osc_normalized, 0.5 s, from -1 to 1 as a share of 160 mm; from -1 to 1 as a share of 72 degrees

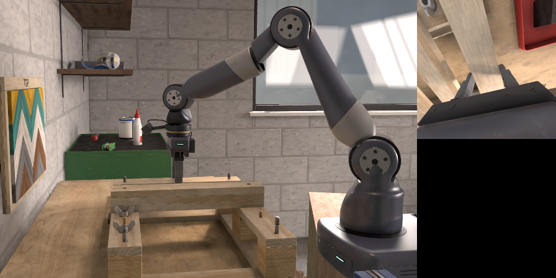R 508 -215 132, 2 -1 -100, 0 -100 1, 57. Base. Camera 634 1034 403, -17 -98 -13, -99 17 1

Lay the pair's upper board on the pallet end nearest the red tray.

[0.004, -0.021, -0.005, 0.000, 0.000, 0.000, 0.19, -0.001, 0.002, 0.000]
